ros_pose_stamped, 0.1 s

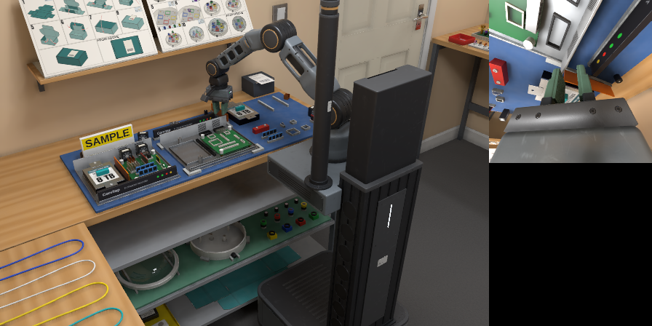R 569 150 945, 1 -2 -100, 82 58 0, 23. Base. Camera -1029 1065 1810, 72 -46 -52, -55 -83 -2
pose: {position: {x: 0.5691, y: 0.1497, z: 0.9453}, orientation: {x: 0.460, y: 0.888, z: -0.006, w: 0.008}}
gripper: {position: 0.0235}
base: {forward: 0.0000, left: 0.0000, turn_left: 0.000}

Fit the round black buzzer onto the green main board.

pose: {position: {x: 0.6111, y: 0.1479, z: 0.9441}, orientation: {x: 0.360, y: 0.932, z: 0.000, w: 0.023}}
